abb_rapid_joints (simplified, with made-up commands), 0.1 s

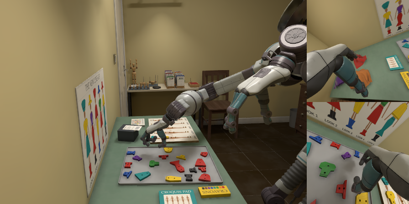R joints 80 39 -71 102 25 -80 78, 777 -146 52, 3 0 -100, 96 -28 3, 30, tips 24 23 134, 24 93 136, 9 54 93. L joints 105 94 -59 141 71 -87 66, 498 416 403, 2 1 -100, -94 -35 -3, 119, tips 22 14 152, 30 -130 154, 6 -130 154. Torso joints 459. Base. Camera 783 1053 645, -1 -96 -26, -100 1 -2
T_ROB_R: MoveAbsJ [79.8,39.5,-71.3,101.9,25.4,-80.3,77.6], v10, fine, tool0;
T_ROB_R: g_MoveTo 30.1;
T_ROB_R: Set_thumb [23.8,23.4,134.4];
T_ROB_R: Set_index [24.2,93.5,135.9];
T_ROB_R: Set_middle [8.8,54.2,93.0];
T_ROB_L: MoveAbsJ [104.6,94.2,-59.4,140.6,70.6,-86.7,65.9], v10, fine, tool0;
T_ROB_L: g_MoveTo 119.0;
T_ROB_L: Set_thumb [21.6,13.6,151.9];
T_ROB_L: Set_index [29.9,-129.7,153.6];
T_ROB_L: Set_middle [5.8,-130.2,154.5];
Set_torso [459.2];
Set_base [0.0,0.0,0.0];

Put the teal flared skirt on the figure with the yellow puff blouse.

T_ROB_R: MoveAbsJ [80.9,28.8,-71.3,95.1,21.9,-92.2,87.0], v500, fine, tool0;
T_ROB_R: g_MoveTo 30.8;
T_ROB_R: Set_thumb [23.4,23.3,134.5];
T_ROB_R: Set_index [24.1,93.1,135.8];
T_ROB_R: Set_middle [8.9,54.7,92.8];
T_ROB_L: MoveAbsJ [104.6,94.4,-59.4,140.6,70.7,-86.5,65.8], v10, fine, tool0;
Set_base [-0.1,0.0,0.0];
